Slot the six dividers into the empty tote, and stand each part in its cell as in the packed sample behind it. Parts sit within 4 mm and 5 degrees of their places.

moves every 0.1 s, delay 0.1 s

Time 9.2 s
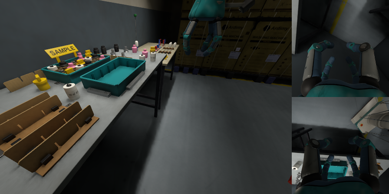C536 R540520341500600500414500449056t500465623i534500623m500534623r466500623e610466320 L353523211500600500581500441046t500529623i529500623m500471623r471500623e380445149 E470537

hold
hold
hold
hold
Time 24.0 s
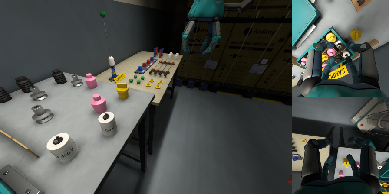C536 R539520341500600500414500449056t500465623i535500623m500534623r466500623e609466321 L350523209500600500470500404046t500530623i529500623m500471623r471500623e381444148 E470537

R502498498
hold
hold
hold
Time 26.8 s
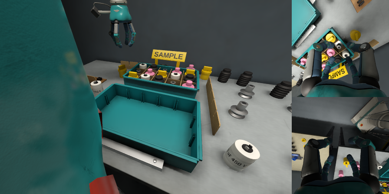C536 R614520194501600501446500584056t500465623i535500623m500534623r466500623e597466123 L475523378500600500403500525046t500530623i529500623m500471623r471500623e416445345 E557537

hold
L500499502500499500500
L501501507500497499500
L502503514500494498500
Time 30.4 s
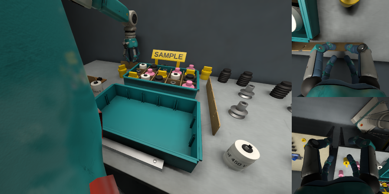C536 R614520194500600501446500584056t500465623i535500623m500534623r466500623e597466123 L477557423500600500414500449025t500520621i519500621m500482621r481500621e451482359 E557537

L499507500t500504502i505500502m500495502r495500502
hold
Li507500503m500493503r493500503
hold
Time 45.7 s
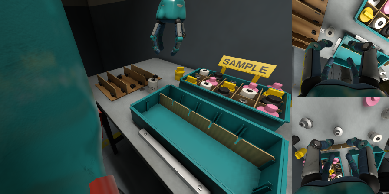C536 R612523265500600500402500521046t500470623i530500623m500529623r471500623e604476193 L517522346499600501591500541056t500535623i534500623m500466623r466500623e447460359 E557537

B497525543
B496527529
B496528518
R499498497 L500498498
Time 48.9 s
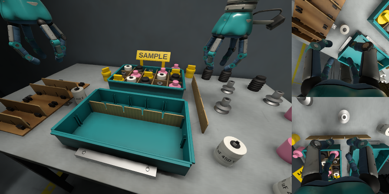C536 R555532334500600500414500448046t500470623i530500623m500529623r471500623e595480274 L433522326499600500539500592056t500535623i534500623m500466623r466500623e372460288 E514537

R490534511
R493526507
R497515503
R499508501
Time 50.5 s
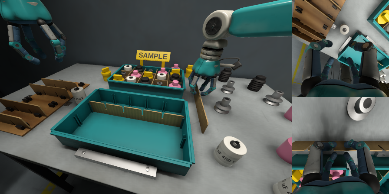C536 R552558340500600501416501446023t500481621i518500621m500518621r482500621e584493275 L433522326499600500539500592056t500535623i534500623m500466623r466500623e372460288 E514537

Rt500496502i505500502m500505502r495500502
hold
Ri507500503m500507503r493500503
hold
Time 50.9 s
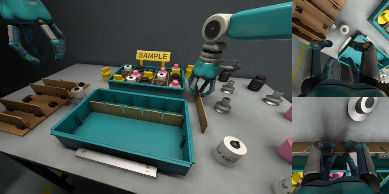C536 R552559340500600501416501446030t500478623i521500622m500521622r479500622e583493275 L433522326499600500539500592056t500535623i534500623m500466623r466500623e372460288 E514537

hold
Rt500504500i496500500m500496500r504500500
hold
Rt500504500i495500500m500495500r505500500
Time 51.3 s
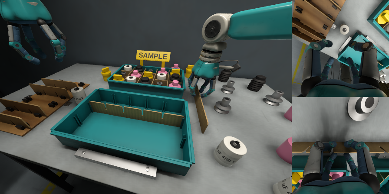C536 R552559340500600501416501446026t500480623i520500623m500520623r480500623e584493275 L433522326499600500539500592056t500535623i534500623m500466623r466500623e372460288 E514537

Rt500504500i495500500m500495500r505500500
Rt500504500i495500500m500496500r505500500
Rt500504500i495500500m500495500r505500500
Rt500504500i495500500m500495500r505500500
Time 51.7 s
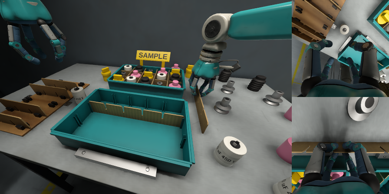C536 R552559340500600501416501446017t500485623i515500623m500515623r485500623e584493275 L433522326499600500539500592056t500535623i534500623m500466623r466500623e372460288 E514537

Rt500504500i495500500m500495500r505500500
Rt500504500i495500500m500495500r505500500
Rt500504500i495500500m500495500r505500500
Rt500505500i494500500m500495500r506500500
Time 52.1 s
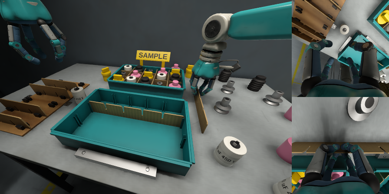C536 R552559340500600501416501446008t500489623i510500624m500510624r490500624e584493275 L433522326499600500539500592056t500535623i534500623m500466623r466500623e372460288 E514537

Rt500503498i494500497m500494497r506500497
Rt500511493i482500488m500482488r518500488
Rt500518487i472500478m500473479r527500478
R500492499t500520486i470500475m500471476r529500476
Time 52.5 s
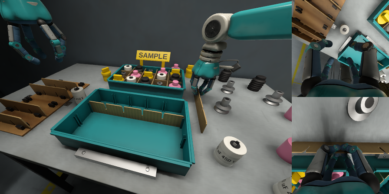C536 R552559340500600501416501446002t500492622i508500623m500508622r493500623e584493275 L433522326499600500539500592056t500535623i534500623m500466623r466500623e372460288 E514537

R499481499i471500476m500472477r528500477
R496468497500502500500t500518487
R491457493500503500500e511478503
R480457486500511500500
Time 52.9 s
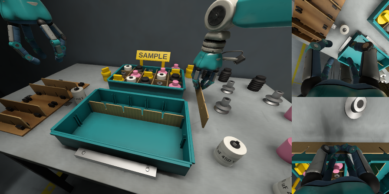C536 R550547338500600501414501448002t500493622i507500623m500507622r493500622e587487276 L433522326499600500539500592056t500535623i534500623m500466623r466500623e372460288 E514537

R467469476500523500500
R458482470500531500500
R456489469499534500500
R456493469499535500500
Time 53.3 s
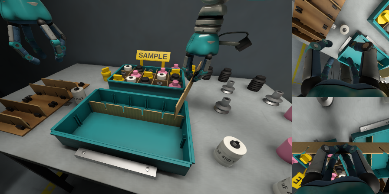C536 R534538327500600501401501486002t500493622i507500623m500507622r493500622e586486277 L433522326499600500539500592056t500535623i534500623m500466623r466500623e372460288 E514537

R456495469500535500500
R457496469500535500500
R457496469500535500500
R456497469500535500500
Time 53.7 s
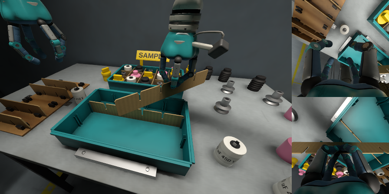C536 R515537314500600500407500537002t500493622i507500623m500507622r493500622e577490277 L433522326499600500539500592056t500535623i534500623m500466623r466500623e372460288 E514537

R456497469500535500500
R459498471500533501500e472507500
R463500473500530501500
R469502477500523500500
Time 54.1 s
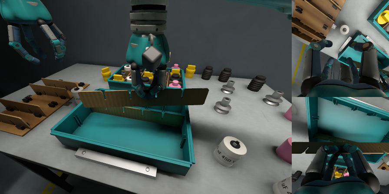C536 R500537303500600500431500573002t500493622i507500623m500507622r493500622e568492278 L433522326499600500539500592056t500535623i534500623m500466623r466500623e372460288 E514537

R475505481499514500500
R483506487500508500500
R491505493
hold
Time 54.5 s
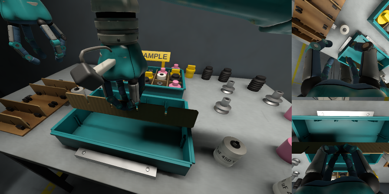C536 R490539296500600500447500585002t500493622i507500623m500507622r493500622e559496276 L433522326499600500539500592056t500535623i534500623m500466623r466500623e372460288 E514537

R500500499
hold
R500499500
hold
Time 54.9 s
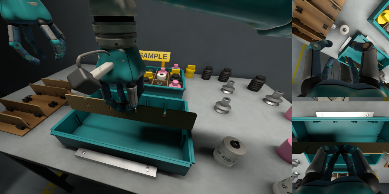C536 R490540296500600500446500584002t500493622i507500623m500507622r493500622e559496276 L433522326499600500539500592056t500535623i534500623m500466623r466500623e372460288 E514537

hold
hold
R498504500501499501500
R497508501503498502500
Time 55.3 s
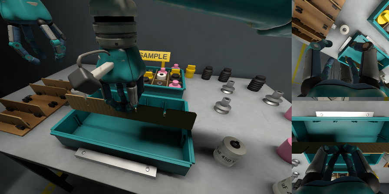C536 R489541296499600501446499584002t500493622i507500623m500507622r493500622e559496276 L433522326499600500539500592056t500535623i534500623m500466623r466500623e372460288 E514537

R498508500
R500504499
R500501499t500517488
hold
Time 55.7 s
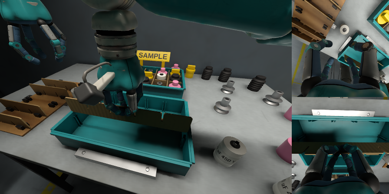C536 R489543296498600503445497583002t500493622i507500623m500507622r493500622e559498275 L433522326499600500539500592056t500535623i534500623m500466623r466500623e372460288 E514537

hold
hold
hold
R500504500
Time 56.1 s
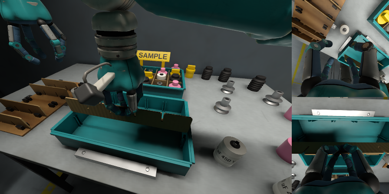C536 R489543296498600503445497583002t500493622i507500623m500507622r493500622e559498275 L433522326499600500539500592056t500535623i534500623m500466623r466500623e372460288 E514537

R500510500501500500500
R500512499
R499511499
R499513499
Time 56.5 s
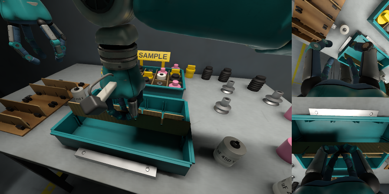C536 R489548296498600503445496583002t500493622i507500623m500507622r493500622e559500274 L433522326499600500539500592056t500535623i534500623m500466623r466500623e372460288 E514537

R500516499
R500518499
R500519499
R500515499
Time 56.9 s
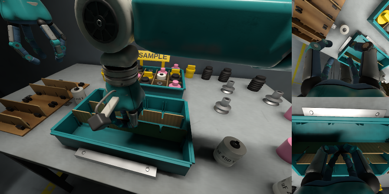C536 R489556296498600503445496583002t500493622i507500623m500507622r493500622e559504273 L433522326499600500539500592056t500535623i534500623m500466623r466500623e372460288 E514537

R500509499
hold
R500500500i471500475
hold
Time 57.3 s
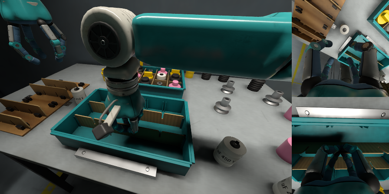C536 R489559296498600503445496583002t500493622i507500623m500507622r493500622e558505272 L433522326499600500539500592056t500535623i534500623m500466623r466500623e372460288 E514537

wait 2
Rt500509495i483500489m500484490r515500490
R500500499t500499500i499500500m500499500r501500500
Rt500499500i501500500m500501500r499500500
Rt500498500i503500500m500502500r498500500
R500500500t500497499i503500499m500503499r497500499
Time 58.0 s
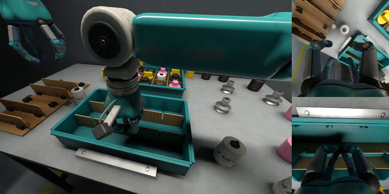C536 R489559296498600503445496583006t500490622i510500623m500509623r491500623e558505272 L433522326499600500539500592056t500535623i534500623m500466623r466500623e372460288 E514537

Rt500497500i503500500m500503500r497500500
Rt500497500i503500500m500503500r497500500
hold
Ri503500500m500502500r497500500
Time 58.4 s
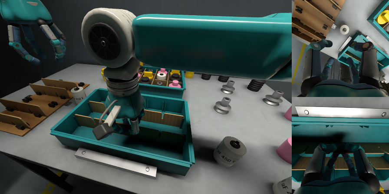C536 R489559296498600503445496583013t500487622i513500623m500513623r488500623e558505272 L433522326499600500539500592056t500535623i534500623m500466623r466500623e372460288 E514537

R500496499t500496501i506500500m500506500r494500500 L498499498t500497500i497500500m500505500r504500500
R500486499t500487501i514500500m500514500r486500500 L488503493500503500500t500496500i496500500r505500500
R502473499t500480501i520500501m500520501r480500501 L476508487500506500500t500496500i496500500
R513463498m500517501 L461514480500513500500t500495499i492500499m500508498r508500498
R527458496i510500500 L450518474500519500500t500499500i498500500m500501500r501500500
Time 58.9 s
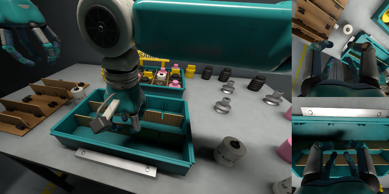C536 R490552296498600503445496583043t500471623i528500623m500527623r473500623e561501274 L425525323499600500545500589047t500531623i531500623m500470623r470500623e366458279 E514537

R543463495e543486505 L446521471500523500500t500495499i493500498m500508498r508500498
R555471493e556479503 L445522471500524500500t500501501i502500501m500497501r498500501
R561479492499500500500e561481497 L449522473500522500500r497500501
R563483492e559487489 L455520476500520500500
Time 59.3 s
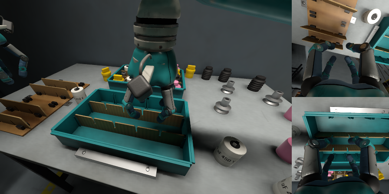C536 R510537294498600504445496583055t500466623i534500623m500535623r466500624e584494275 L402535311500600500572500570041t500528623i527500622m500474623r474500622e359449260 E514537

R564485492498500499500e559487483 L465518482500515500500m500498500
R564485492e558478479 L475515487500509500500
R563486493e557478473 L486510492500505500500
R563485493 L494505497
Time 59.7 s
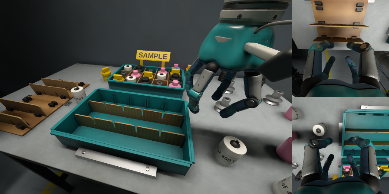C536 R537531291498600502445497583056t500466623i534500623m500535623r466500624e609486266 L389542304500600500584500555046t500530623i529500623m500471623r471500623e358446254 E514537

R563486492499500499500 L498502499
R563485492
R563485492499500499500
R563486491
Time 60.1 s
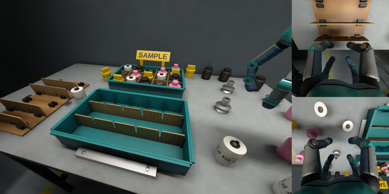C536 R564525287499600502445498583056t500466623i534500623m500535623r466500624e629479248 L388543303500600500584500554046t500530623i529500623m500471623r471500623e358446254 E514537

R563487492
R562487492499500499500
R556490493
R547494494
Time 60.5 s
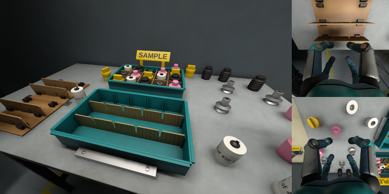C536 R591520284500600500445499583056t500466623i534500623m500535623r466500624e640471228 L388543303500600500584500554046t500530623i529500623m500471623r471500623e358446254 E514537

R536498495
R526501496
R515502498
R506502499
